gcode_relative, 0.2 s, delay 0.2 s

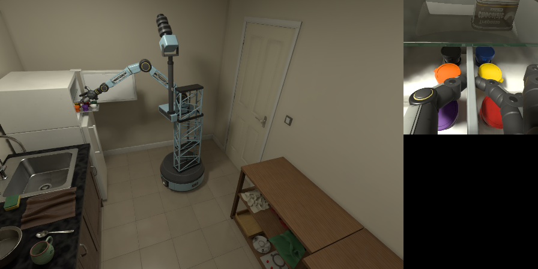R 431 952 410, 29 81 -50, 94 -34 0, 6, tips 0 -16 175, 30 103 173, 0 13 178, -30 97 176. Base. Camera -1734 1167 1261, 65 -55 -53, -61 -79 7

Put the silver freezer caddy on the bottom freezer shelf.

G91 G1 X4.1 Y13.9 Z-1.2 A0.0 B0.0 C0.0 S0.0
